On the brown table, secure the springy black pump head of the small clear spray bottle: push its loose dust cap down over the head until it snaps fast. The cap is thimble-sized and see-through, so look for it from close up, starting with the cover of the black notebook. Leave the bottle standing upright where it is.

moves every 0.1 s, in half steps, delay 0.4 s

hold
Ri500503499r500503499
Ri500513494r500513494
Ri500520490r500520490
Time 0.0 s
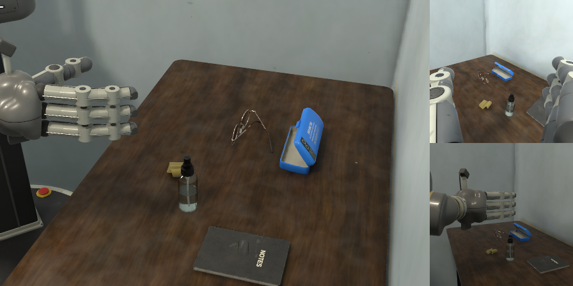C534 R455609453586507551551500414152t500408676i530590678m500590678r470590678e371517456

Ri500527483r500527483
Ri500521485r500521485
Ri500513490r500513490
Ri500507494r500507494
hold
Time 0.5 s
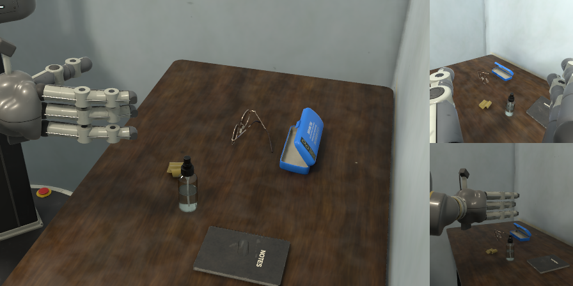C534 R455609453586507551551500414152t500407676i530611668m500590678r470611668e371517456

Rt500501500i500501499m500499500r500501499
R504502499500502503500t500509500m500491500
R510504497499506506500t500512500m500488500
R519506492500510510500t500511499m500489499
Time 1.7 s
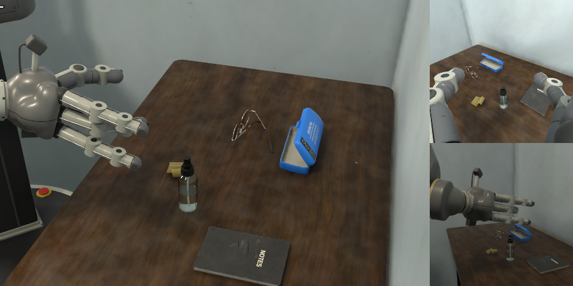C534 R466614448591525534532510406113t500427676i530625657m500563678r470625657e382508465

R537518489498526527500t500509500m500488500
R535518490500524526500t500510500m500488500
R535518490500524526500t500510500m500489500
R536520487498526527500t500510500m500495500
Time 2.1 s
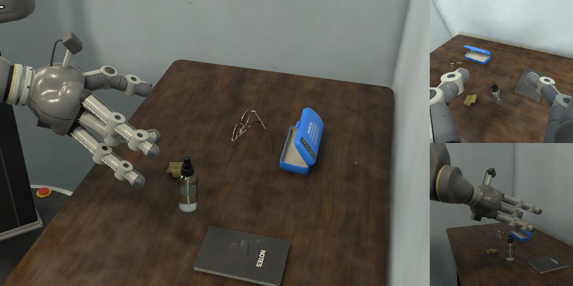C534 R474618445589542518512515402089t500436676i530625657m500549678r470625657e390502474

R537520489498526527500t500511500m500496500
R537522489498524527500t500511500
R537522489500524526500t500512500
R537524489500524526500t500501500m500498500
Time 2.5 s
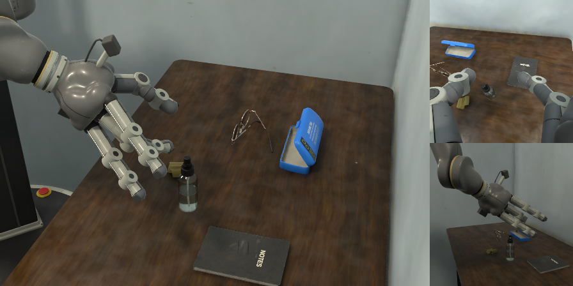C534 R481622443582557505494516401068t500446676i530625657m500537678r470625657e396499481

R538528487498524527500t500507498i500497503m500487497r500497503
R537528489500524526500t500505500i500499500m500499500r500499500e548516531
R533526489499520521500t500505500m500503501e553520535
R530522489498518520500i500502498r500502498e558524541
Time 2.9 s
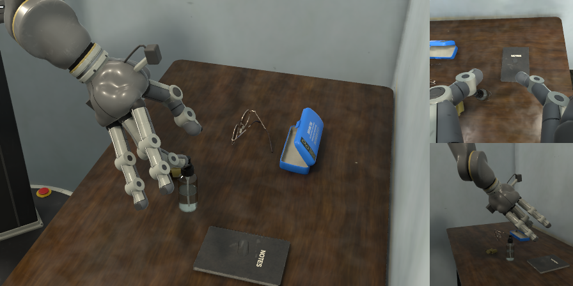C534 R490629439568573490471513405052t500458676i530625657m500534678r470625657e407498491

R531526488499516518500t500502500e569532548
R534530488498516517500m500501500
R534536488499518518500
R537546486499518518500
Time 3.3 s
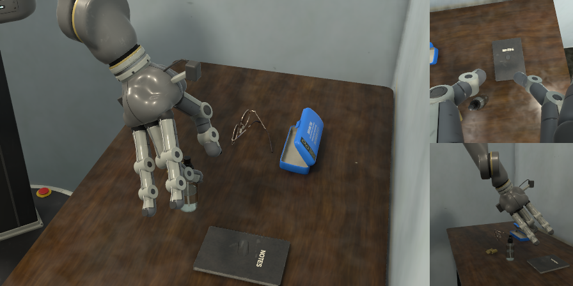C534 R497635437552583481455508411046t500463676i530620661m500533678r470620661e418502498

R540556483498518520500
R533558484497514515500
R524552489499508508500
R511538491500504503500
